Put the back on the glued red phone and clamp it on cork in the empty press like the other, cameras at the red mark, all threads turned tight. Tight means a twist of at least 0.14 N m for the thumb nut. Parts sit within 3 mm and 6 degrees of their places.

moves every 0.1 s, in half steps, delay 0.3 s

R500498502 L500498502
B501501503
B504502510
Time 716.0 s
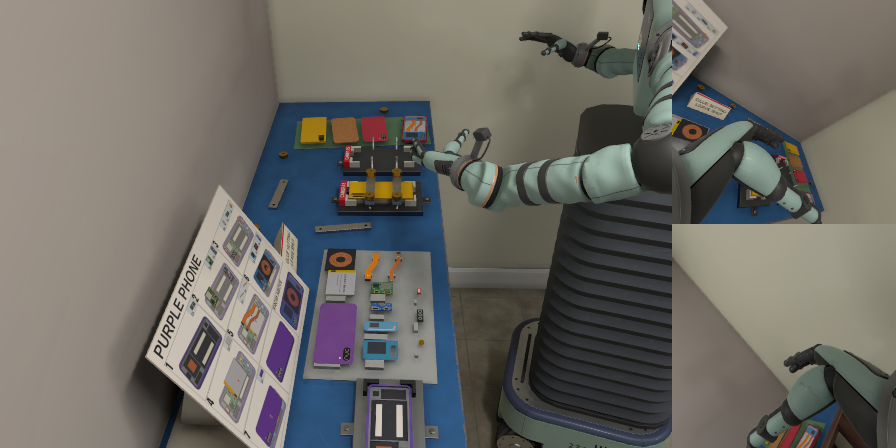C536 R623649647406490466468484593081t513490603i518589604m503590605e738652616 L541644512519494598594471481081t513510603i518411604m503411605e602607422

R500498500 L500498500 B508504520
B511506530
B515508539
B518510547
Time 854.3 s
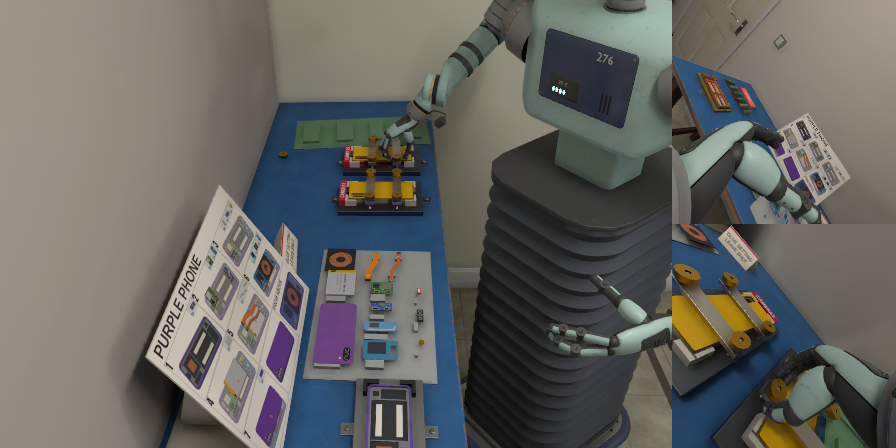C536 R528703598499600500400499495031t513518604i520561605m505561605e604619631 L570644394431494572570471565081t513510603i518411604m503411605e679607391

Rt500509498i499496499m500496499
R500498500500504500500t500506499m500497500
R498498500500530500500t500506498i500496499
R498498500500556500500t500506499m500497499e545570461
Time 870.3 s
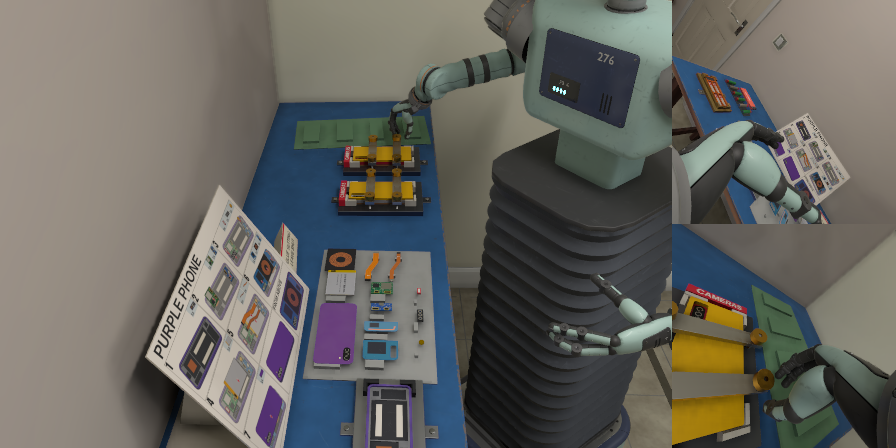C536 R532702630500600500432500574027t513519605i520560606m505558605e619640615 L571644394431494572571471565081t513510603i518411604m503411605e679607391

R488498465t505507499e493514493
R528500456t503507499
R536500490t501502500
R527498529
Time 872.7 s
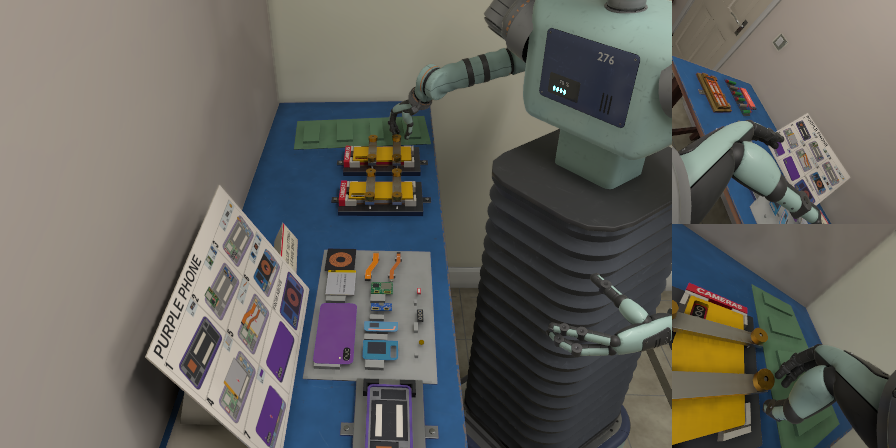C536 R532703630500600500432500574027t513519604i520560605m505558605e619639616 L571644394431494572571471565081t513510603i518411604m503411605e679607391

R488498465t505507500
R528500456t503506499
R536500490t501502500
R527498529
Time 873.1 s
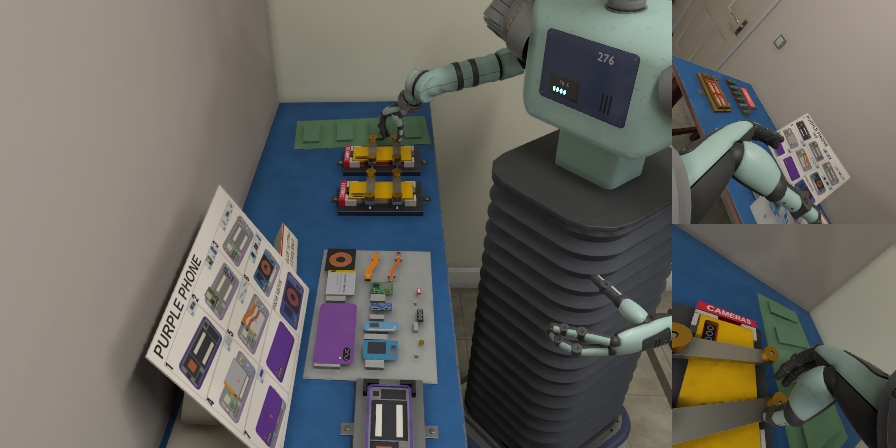C536 R525703625500600500432500574032t511514605i520559605m505559605e613644615 L570644393431494572571471565081t513510603i518411604m503411605e679607391

R538498535t499499500m499495499e528462511
R544498526m499493499
R512500537m499494499
R472498544i498491499m500498500
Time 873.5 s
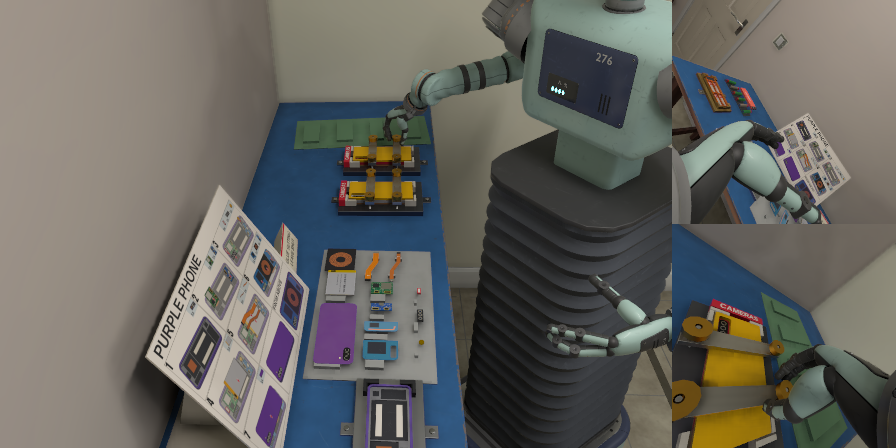C536 R530703623500600500432500573030t514520605i520559605m506565606e618643613 L570645393431494572570471565081t513510603i518411604m503411605e679607391

R466498506m500501500
R482498466i500499500
R493498468500500500500
Ri500501500
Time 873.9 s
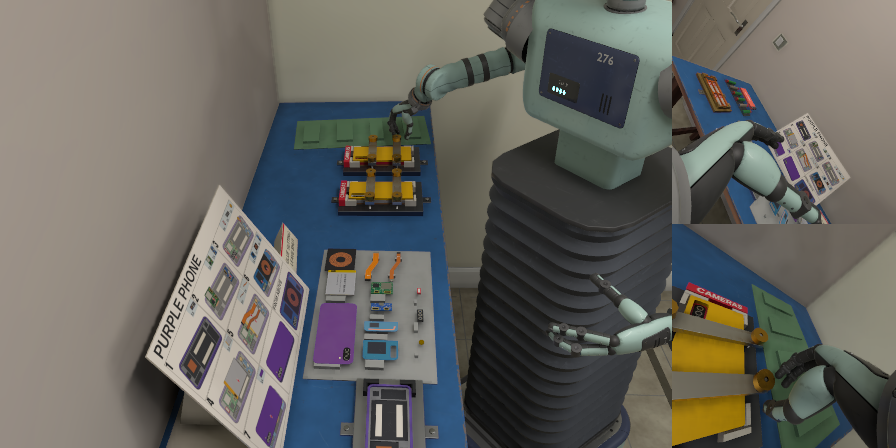C536 R532703630500600500432500574028t513519604i520560605m505558605e619638616 L570644394431494572571471565081t513510603i518411604m503411605e679607391

R500498498
R500498500
R504498501
R526500501
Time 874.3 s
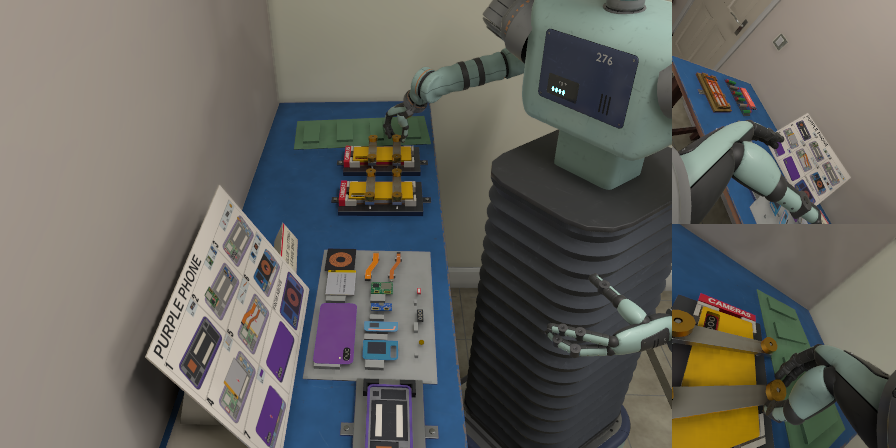C536 R529703625500600500432500574028t512519604i520559605m505560605e618642615 L570645393431494572570471565081t513510603i518411604m503411605e679607391

R542500503500498500500
R510498526
R470498543i499493499e466488531
R466498508i500497500e469504517
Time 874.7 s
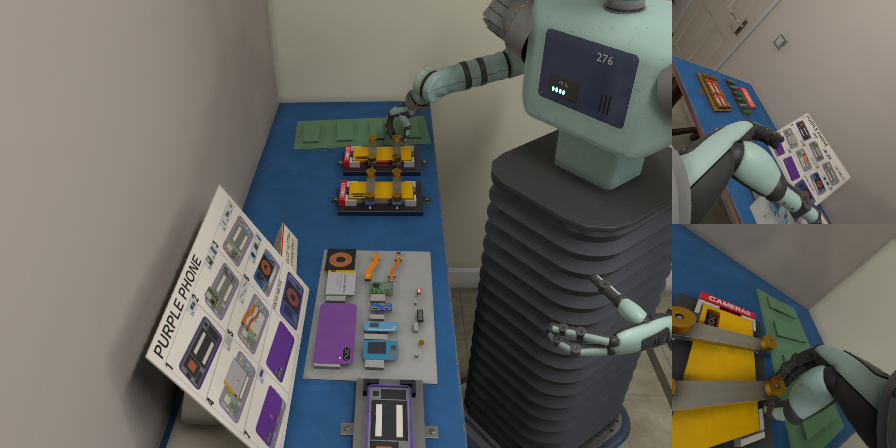C536 R532703625500600500432500574030t512519604i520562605m505560605e620641614 L570644394431494572570471565081t513510603i518411604m503411605e679607391

R484498465e494520491
R494498464e500518488
hold
hold
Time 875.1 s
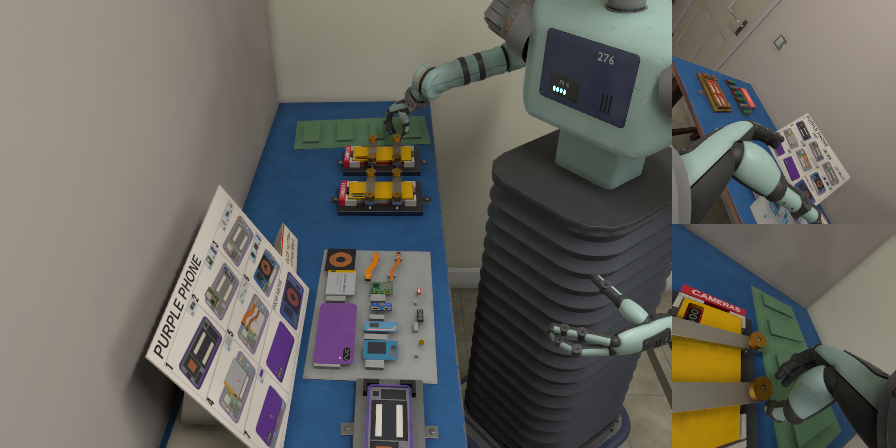C536 R530703630500600500432500573028t512519604i520559605m505560605e617639617 L570644394431494572571471565081t513510603i518411604m503411605e679607391

hold
R498500502500476500500t500498500i500503500m500503500
R498500500500452500500
R502498500500446500500m500502500
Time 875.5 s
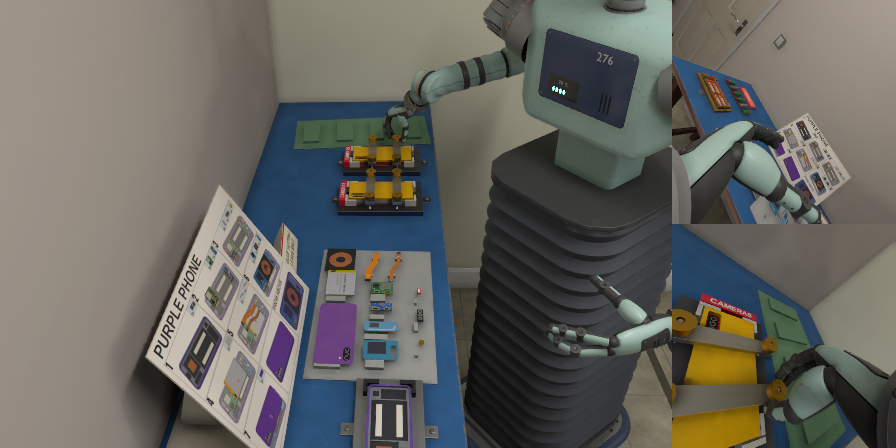C536 R529703625500600500432500573028t512519604i520559605m505560605e617641615 L570645393431494572570471565081t513510603i518411604m503411605e679607391

R500496500500448500500
R500498500498468500500
R500498502498490500500
R500498500500498500500
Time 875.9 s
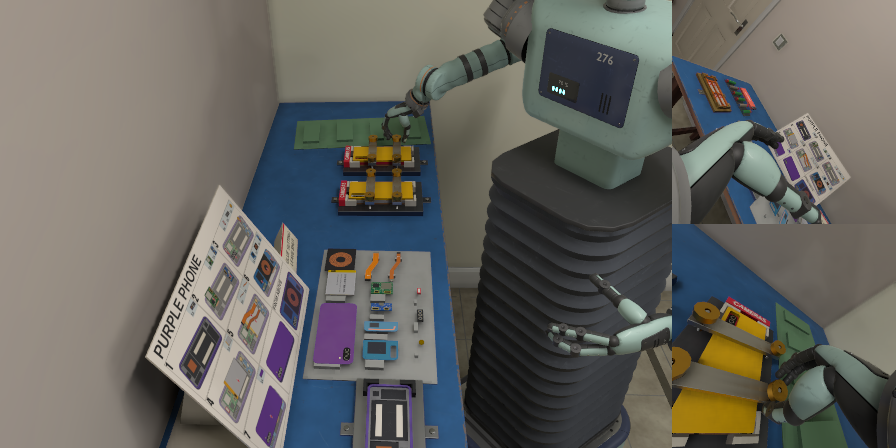C536 R529703625500600501414500551033t512517604i520562605m505562605e617631621 L570644394431494572570471565081t513510603i518411604m503411605e679607391

hold
hold
R498498500t500503500i500497500m500497500
R498500502t500509500i500492500m500492500
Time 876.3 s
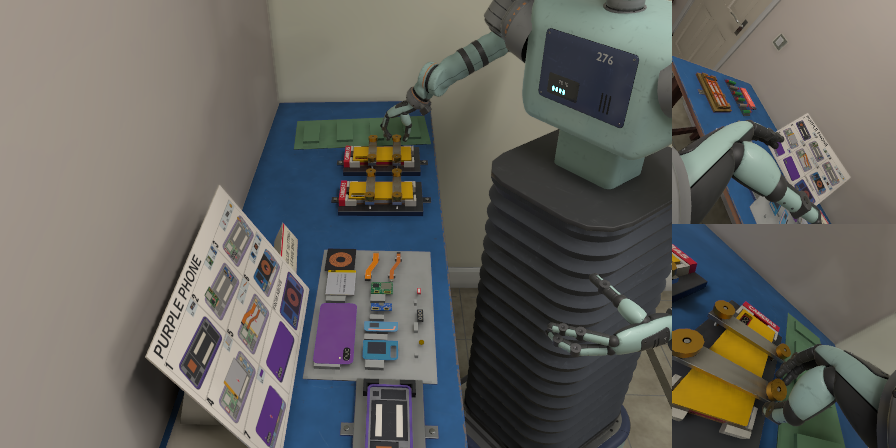C536 R529703625500600500407500538033t512517604i520562605m505562605e616625625 L570644394431494572570471565081t513510603i518411604m503411605e679607391

Rt500505500i500495500m500496500
Rt501508499i499497499m500497499
Rt502516495i499493498m500494497
R498498500498504500500t503524491i499489497m500489496
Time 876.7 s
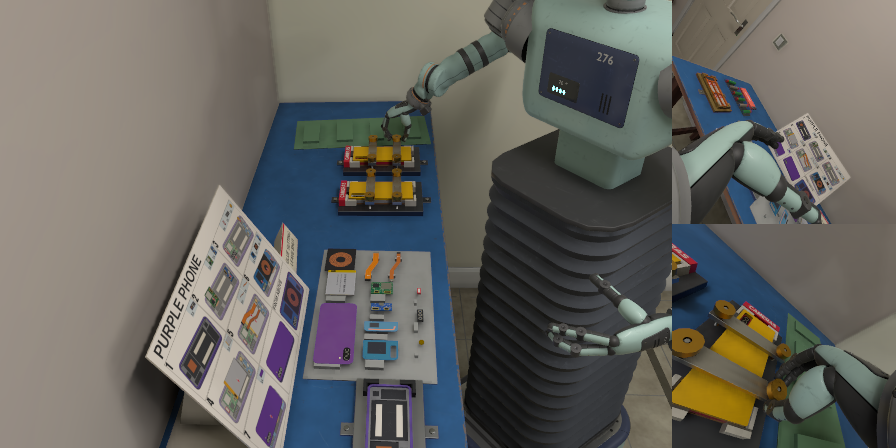C536 R529703625500600500407500538024t512521604i520557605m505558605e616625625 L570644394431494572570471565081t513510603i518411604m503411605e679607391

R498498500498526500500t503524491i499488497
R496498499500550500500
R496498499502560500500i498488496m499490496e508578453
R498498500502558500500i498489497
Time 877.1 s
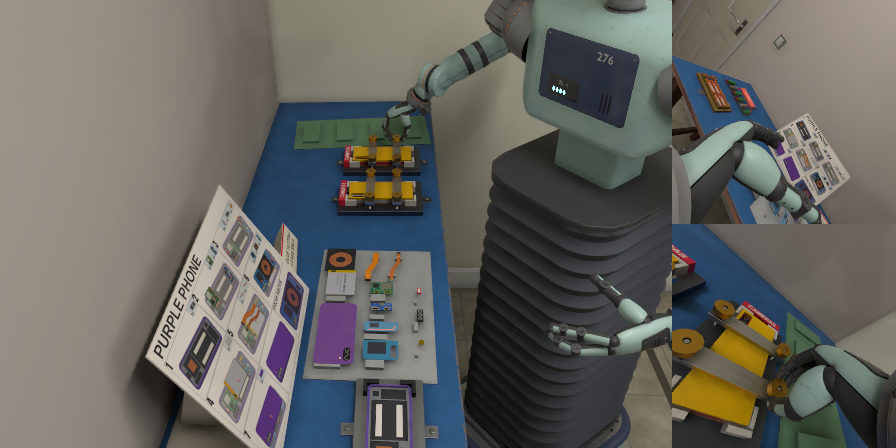C536 R530704625500600499409501542018t512524604i520556605m506555604e616625625 L570644394431494572570471565081t513510603i518411604m503411605e679607391

R498498500500536500500t508523492
hold
Rt511522492
hold
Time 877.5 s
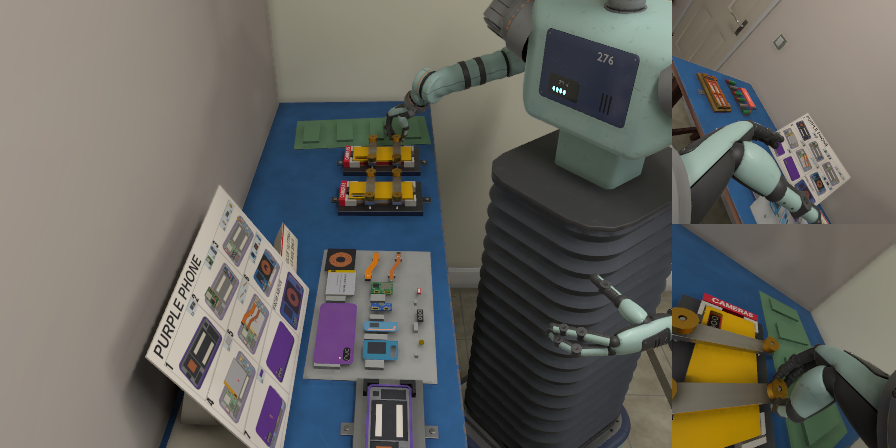C536 R530704625500600500433500574016t507526603i521554605m505555604e618640615 L570645393431494572570471565081t513510603i518411604m503411605e679607391

Rt510517494i498492497m500492497
Rt503506499i499497499m500497499
Rt500499500i500501500m500501500
Rt500499500m500501500
R498498500500502500500t501499500i500502500m500502500
R498496500t501498500i500503500m500502500
R498494500t502494500i500506500m500506500
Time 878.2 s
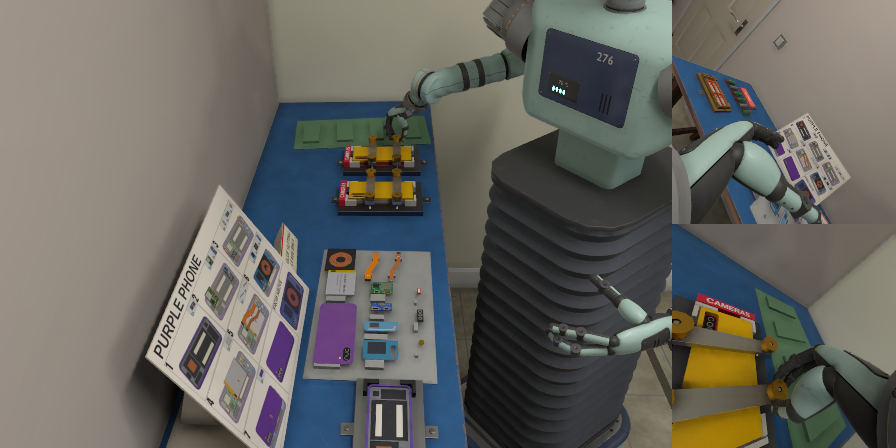C536 R529703625500600500434500575019t506524604i521555605m505556605e617642614 L570644394431494572570471565081t513510603i518411604m503411605e679607391

R496486501t505493500i499505500
R492478501t505495500m500503500
R471474503t504498500
R446472505t503500501m500500501
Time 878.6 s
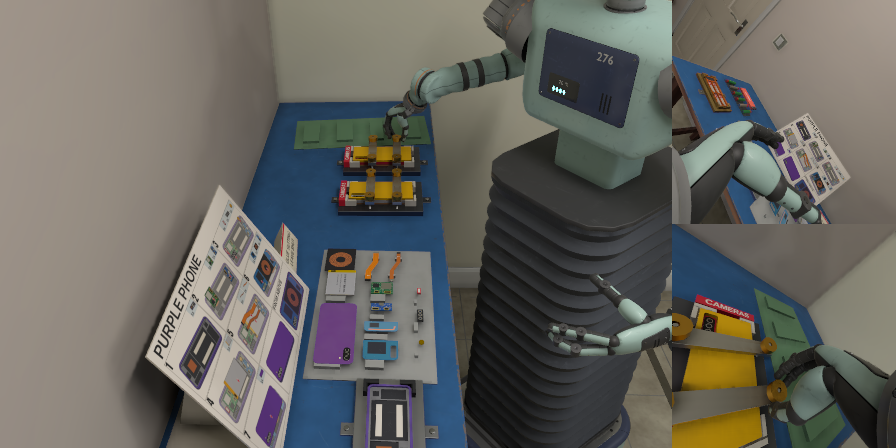C536 R529703625499600499435500576027t507520604i521560605m505560605e617642614 L570644394431494572570471565081t513510603i518411604m503411605e679607391

R436482505500492500500
R438492505500480500500
R457496504500468500500
R475500502502460500500
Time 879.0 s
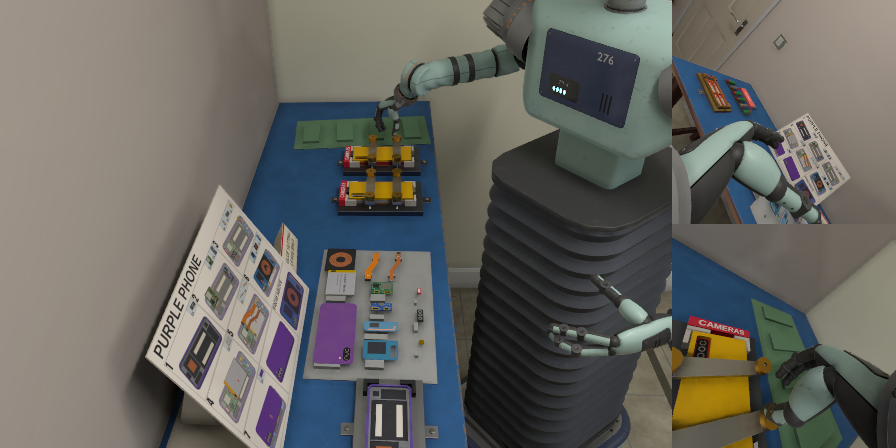C536 R521697626499600499434500575033t512516604i520562605m505562605e612643617 L570644394431494572570471565081t513510603i518411604m503411605e679607391

R490508500502462500500
R498516500500468500500
R500522500500472500500
R500524500500476500500
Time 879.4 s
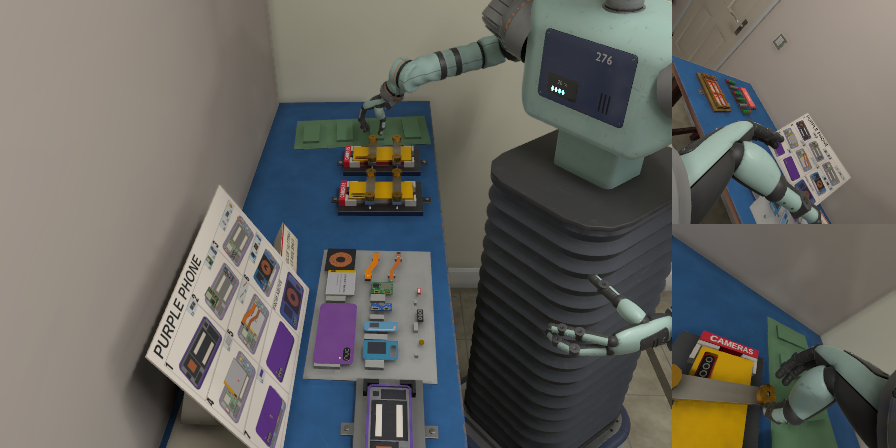C536 R513698627500600500417500556032t513517605i520562605m505562606e604639623 L570644394431494572570471565081t513510603i518411604m503411605e679607391

R500516500500486500500
hold
hold
hold
